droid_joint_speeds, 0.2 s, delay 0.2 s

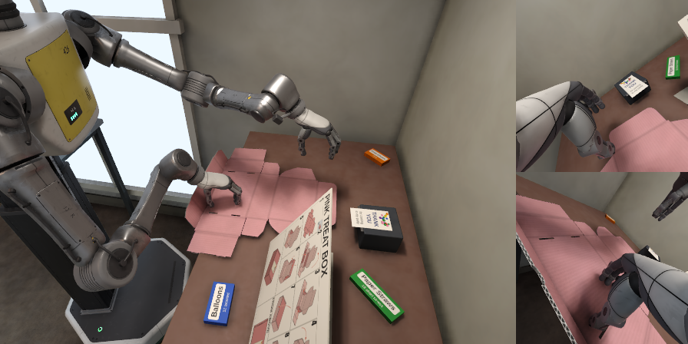R joints 22 24 -70 112 -12 -82 71, 482 -25 800, 9 -3 -100, 99 14 8, 69, tips 12 8 134, 25 94 135, 7 93 136, -11 94 131. L joints 57 11 -44 72 22 -69 39, 793 -32 988, 10 -3 -99, -95 29 -10, 69, tips 12 -8 134, 25 -94 136, 6 -94 135, -11 -95 131. Torso joints 796. Base. Camera 553 -761 1551, 5 76 -65, 100 -8 -1

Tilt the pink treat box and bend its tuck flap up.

[-0.04, -0.02, -0.29, -0.24, -0.82, -0.01, 0.30, 0.32, 0.000, 0.000, 0.000, 0.000, 0.000, 0.000, -0.003, 0.007, -0.002, 0.000, 0.000, 0.000, 0.11, -0.11, -0.03, -0.39, 0.10, 0.16, -0.10, 0.33, 0.000, 0.000, 0.000, 0.000, 0.000, 0.000, 0.000, 0.000, 0.000, 0.000, 0.000, 0.000, 0.000, 0.000, 0.000, 0.00]
